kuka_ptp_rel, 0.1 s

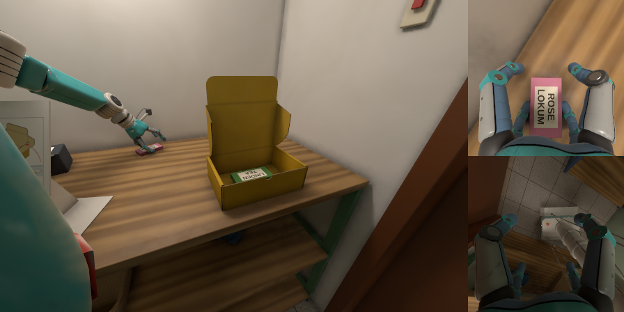R joints 70 70 -79 141 -95 83 131, 266 -252 995, -10 -6 -99, -70 72 3, 109, tips 0 -61 123, 61 0 123, 0 62 123, -62 0 123. L joints 10 82 -42 48 140 -37 76, 374 778 883, 56 3 -83, 63 -67 40, 83, tips 0 52 123, 51 0 123, 0 -45 123, -45 0 123. Torso joints 532. Base. Head 43 27. Camera 143 63 1156, 65 61 -46, 68 -73 0

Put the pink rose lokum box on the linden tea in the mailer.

L: PTP_REL {A1 -1.16, A2 1.40, A3 0.43, A4 1.90, A5 0.47, A6 0.49, A7 0.62}
L: GRIP(68.6)
